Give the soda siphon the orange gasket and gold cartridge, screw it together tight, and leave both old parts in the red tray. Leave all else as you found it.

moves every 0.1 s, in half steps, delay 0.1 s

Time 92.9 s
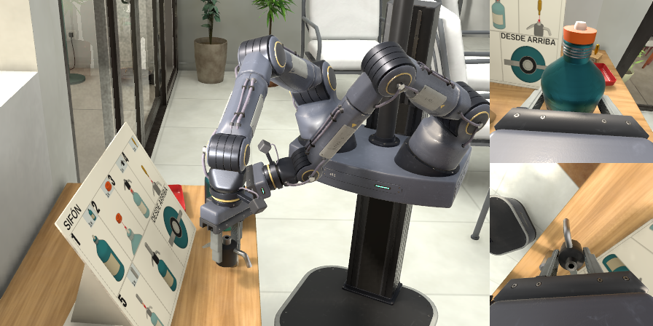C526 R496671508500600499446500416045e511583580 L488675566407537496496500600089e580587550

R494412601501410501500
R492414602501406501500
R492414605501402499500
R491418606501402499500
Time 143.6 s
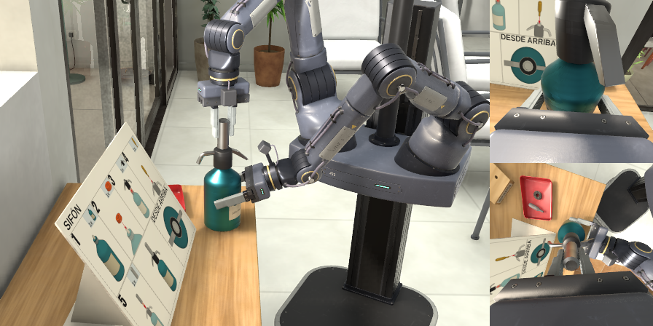C526 R491635565500600500598500518027e534544623 L487675565407536497496500600089e580588549

R501500501500608500500
R501500501500592500500e533500473
R501500501500574500500e541504465
R503500500499542501500
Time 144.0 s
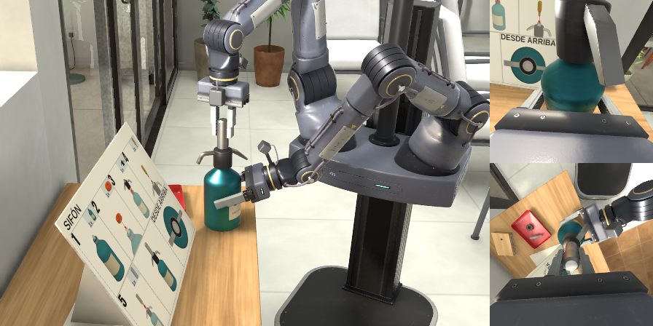C526 R491635565500600500588500453027e540544617 L487675565407536497496500600089e579588549

hold
hold
hold
R501500501500500500510
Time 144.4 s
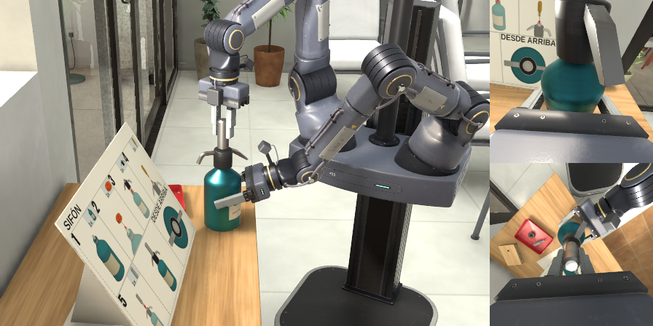C526 R492635565500600500585500447027e542544616 L487675565407536497496500600089e579588549

hold
hold
hold
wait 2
R501498501500494500500e504500496
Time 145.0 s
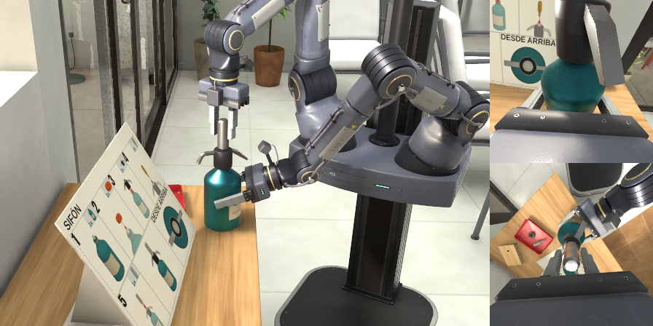C526 R491635565500600500585500447037e542544616 L487675565407536497496500600089e579588549

R501498501500472500500e508502491
R503498500500442500500
R503498500500416500500
R501498501500396500500
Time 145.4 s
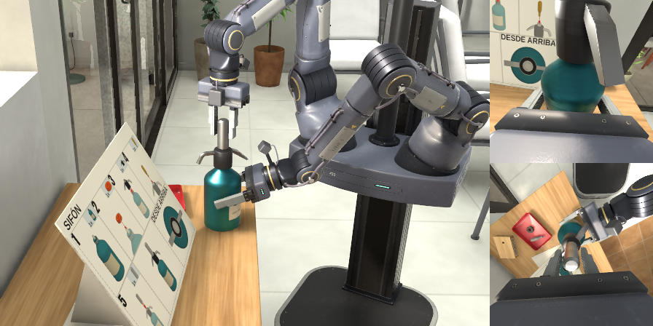C526 R492635565500600500596500473037e540544617 L487675565407536497496500600089e579588549

R501498501499386501500
R501498501499386501500
R501500501500386500500
R501500501500386500500
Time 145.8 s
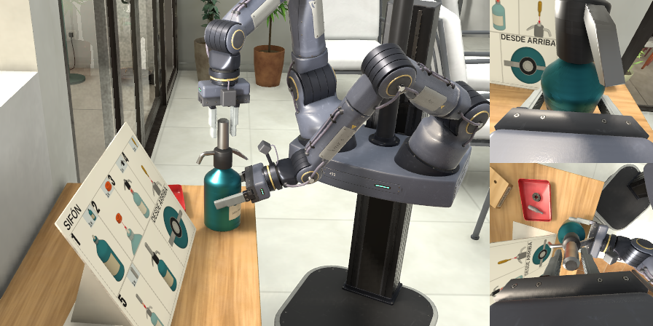C526 R491635565500600500586500551037e534544623 L487675565407536497496500600089e579588549

R501498501500386500500
R501498501500384500500
R503498500500388500500
R503498500500388500500
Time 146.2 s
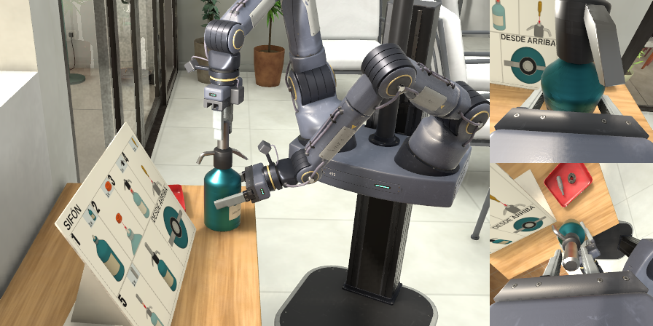C526 R491635565500600500520500598037e529544627 L487675565407536497496500600089e579588549

R503498500500388500500
R501498501500388500500
R503500503500386500500
R503498503500384500500
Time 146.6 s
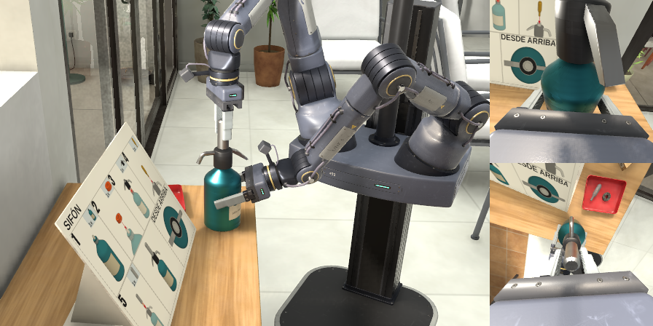C526 R491635565500600500442500581037e525545629 L487675565407536497496500600089e579588549

R501498501500386500500
R503498500499386501500
R503500500499386501500
R501500501500386500500
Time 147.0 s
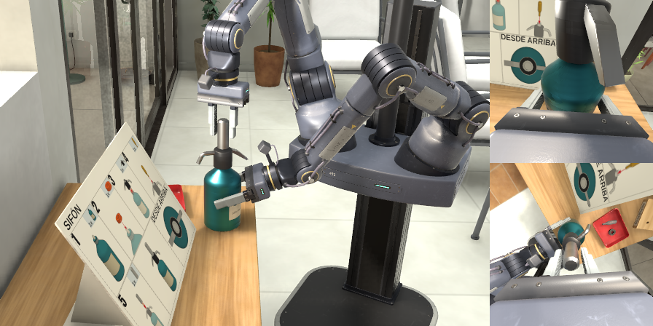C526 R492635565500600499401500511037e522546631 L487675565407536497496500600089e579588549

R501498501500388500500
R503498500500386500500
R503498500499386501500
R501498501499388501500
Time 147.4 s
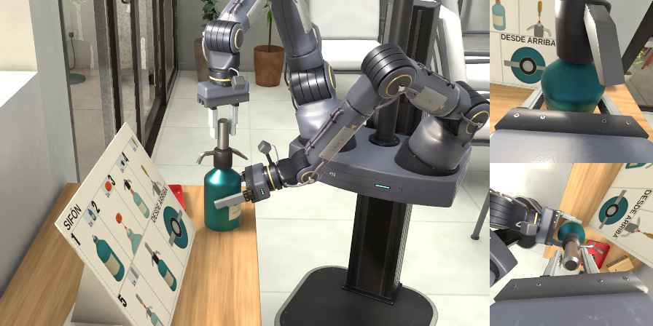C526 R492635565501600500424500435037e520546632 L487675565407536497496500600089e579588549

R501498501499388501500
R501498501501386501500
R503498500501388501500
R503500500500384500500
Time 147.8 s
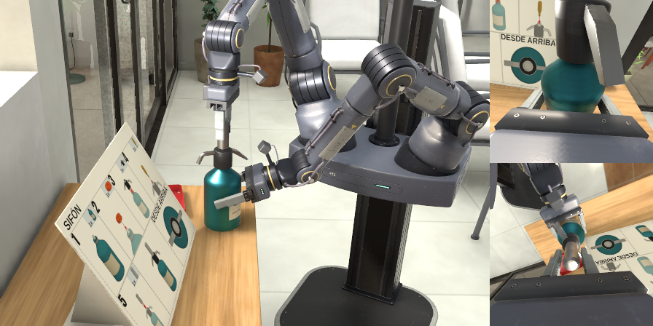C526 R491635565500600500497500400037e518547633 L487675565407536497496500600089e579588549

R501500501500386500500e496500502
R503498503500390500500
R504498501500406500500
R501498501500426500500
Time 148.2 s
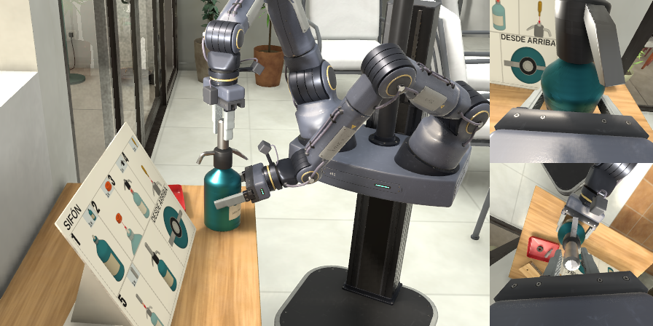C526 R492635565500600500570500429037e516547634 L487675565407536497496500600089e579588549

R501498501499456501500
hold
R501498501500498500500
hold
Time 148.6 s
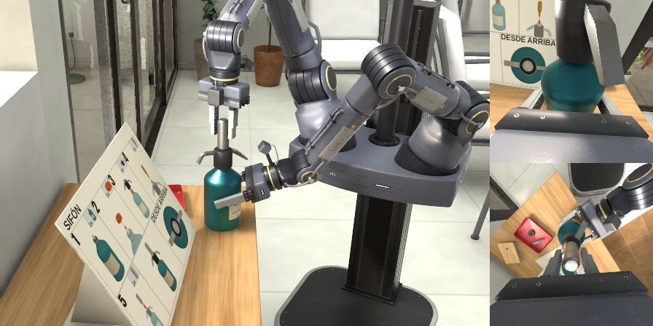C526 R491635565500600500587500450037e516547634 L487675565407536497496500600089e579588549

hold
R503500500500500500479
hold
hold
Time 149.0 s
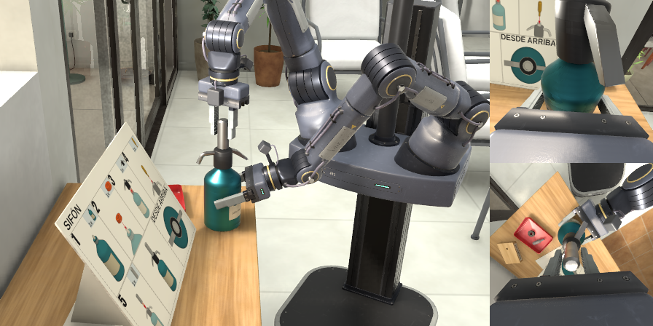C526 R491635565500600500587500450037e516548634 L487675565407536497496500600089e579588549

hold
hold
hold
R501498501500506500500
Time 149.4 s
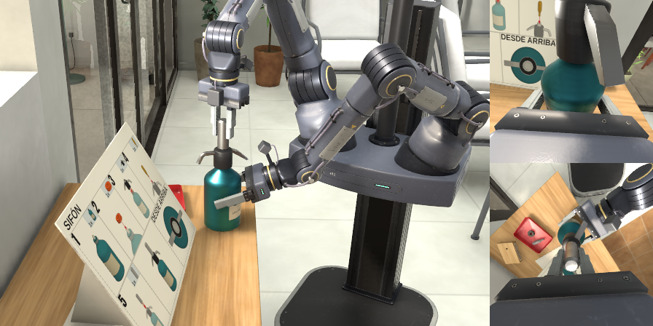C526 R491635565500600500587500450027e516548634 L487675565407536497496500600089e579588549

R501498501500530500500
R501498501500558500500
R501498501500586500500
R501498501500604500500
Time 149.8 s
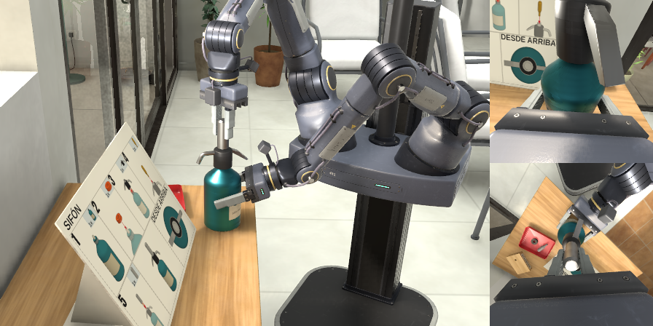C526 R491635565500600500561500421026e517547634 L487675565407536497496500600089e579588549

R503498500500610500500
R503498500500614500500
R503498500500616500500
R503498500500614500500
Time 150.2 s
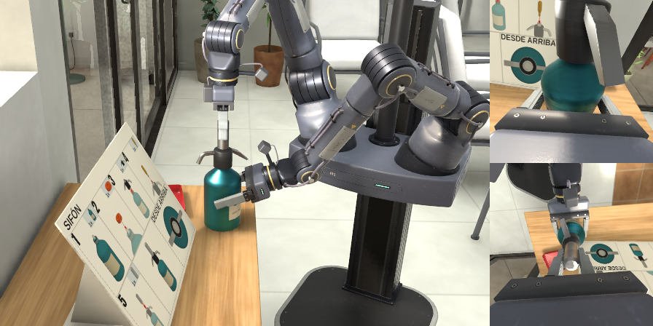C526 R491635565500600500484500401026e518547633 L487675565407536497496500600089e579588549

R503498500500616500500
R501498501500612500500
R503498500500612500500e515496492
R503498500500616500500
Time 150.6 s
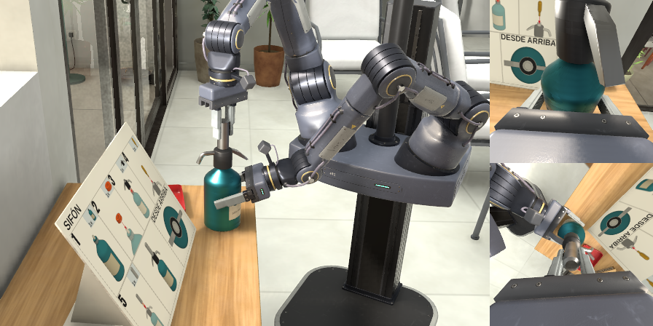C526 R491635565500600500416500446026e521546631 L487675565407536497496500600089e579588549

R503498500500614500500
R501498501500616500500
R501498501500614500500
R503498500500616500500
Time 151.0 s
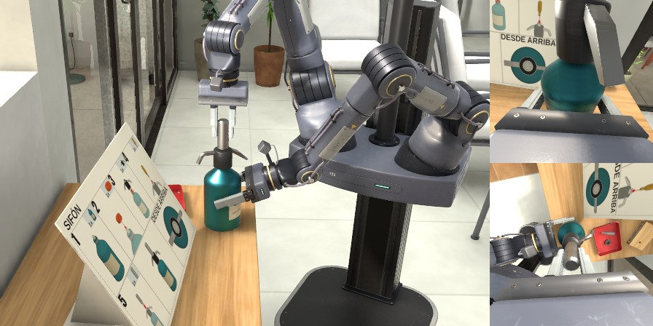C526 R491635565500600500403500526026e523545630 L487675565407536497496500600089e579588549

R503498500500616500500
R501498501500614500500
R501498501500614500500
R501498501500614500500e519496488
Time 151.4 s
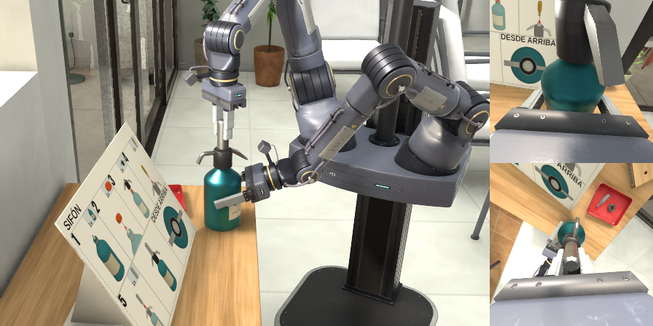C526 R491635565500600500454500589026e525545628 L487675565407536497496500600089e579588549

R501498501500614500500
R503498500500614500500
R503498500500616500500
R501498501500616500500
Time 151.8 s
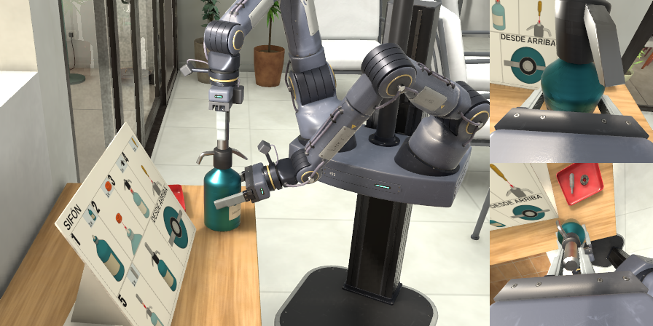C526 R491636565500600500536500593026e529544626 L487675565407536497496500600089e579588549

R501498501500614500500
R501498501500614500500
R501498501500614500500e532498478
R501498501500616500500
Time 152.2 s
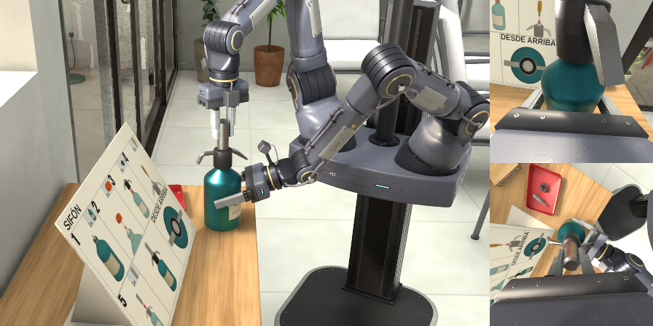C526 R491636565500600500593500536026e534544622 L487675566407536497496500600089e579588549

R503498500500614500500
R504498501500612500500
R503498503500596500500e541506465
R501498501500578500500e551510454
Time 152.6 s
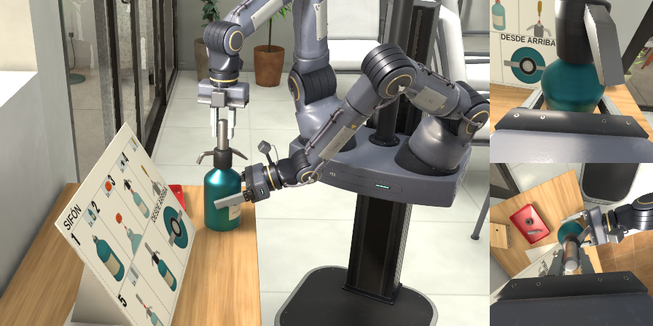C526 R491636565500600500591500459026e542544616 L487675566407536497496500600089e579588549

R503498500500544500500
hold
hold
hold
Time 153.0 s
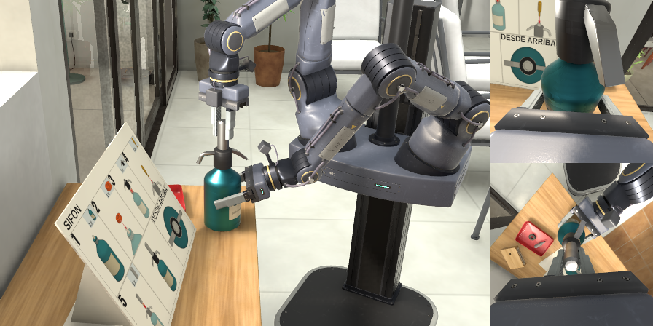C526 R491636565500600500582500442026e546545612 L487675565407536497496500600089e579588549

R501496501500500500510
hold
hold
hold
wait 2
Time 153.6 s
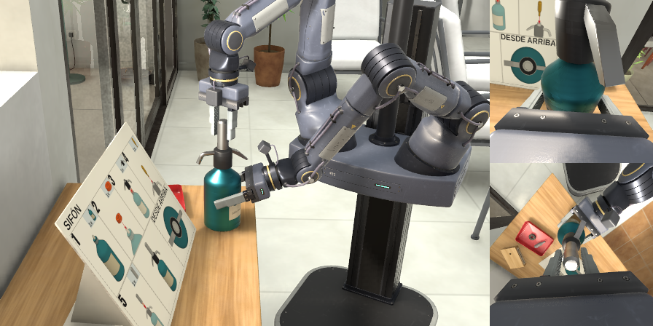C526 R491635565500600500582500442036e546545612 L487675565407536497496500600089e579588549

R501500501500484500500e508504491
R501500501500456500500e505502494
R504500501500426500500
R501498501500402500500
